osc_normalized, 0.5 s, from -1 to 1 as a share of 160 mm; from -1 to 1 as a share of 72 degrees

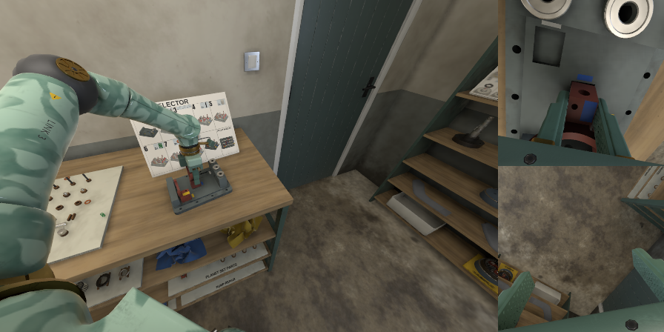R 516 -368 481, 0 0 -100, 0 100 0, 110. L 487 394 53, -15 -3 -99, -63 -77 11, 28. Base. Camera 136 31 527, 70 27 -66, 36 -93 0

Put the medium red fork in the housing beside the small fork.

[0.000, 0.000, 0.000, 0.000, 0.000, 0.000, -1.00, 0.018, 0.001, -0.022, 0.008, -0.020, -0.001, 0.68, 0.000, 0.000, 0.000]
